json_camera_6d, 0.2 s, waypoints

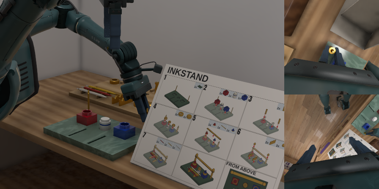R -66 -125 1034, -3 95 32, -17 -32 93, 110. L 13 69 1472, 32 94 14, -41 27 -87, 18. Base. Camera 613, 3 -95 -32
{"right": {"position": [-0.066, -0.125, 1.034], "rotation": [-0.984, 0.028, -0.175, -0.175, -0.317, 0.932], "gripper": 0.110}, "left": {"position": [0.013, 0.069, 1.472], "rotation": [0.856, -0.221, -0.468, -0.406, 0.274, -0.872], "gripper": 0.018}, "base": [0.000, 0.000, 0.000]}

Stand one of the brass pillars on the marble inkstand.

{"right": {"position": [-0.066, -0.125, 1.034], "rotation": [-0.984, 0.028, -0.175, -0.175, -0.317, 0.932], "gripper": 0.110}, "left": {"position": [0.013, 0.069, 1.472], "rotation": [0.855, -0.221, -0.469, -0.407, 0.275, -0.871], "gripper": 0.031}, "base": [0.000, 0.000, 0.000]}
